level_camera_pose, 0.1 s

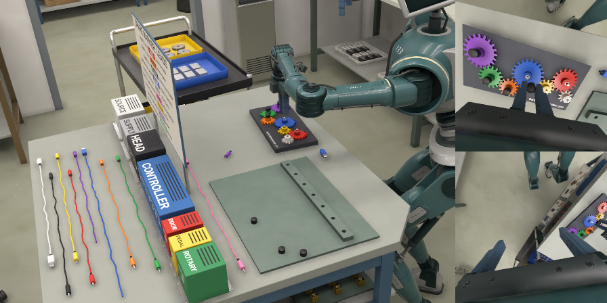R 381 635 1999, 0 100 0, -39 0 -92, 110. L 125 899 1732, 0 100 0, 31 0 -95, 17. Base. Camera 986, -4 52 85, 100 8 0
R595659750500600500461500408110 L531725683500600500531500405017 B500500500

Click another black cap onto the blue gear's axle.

L532727686500600501531501405000
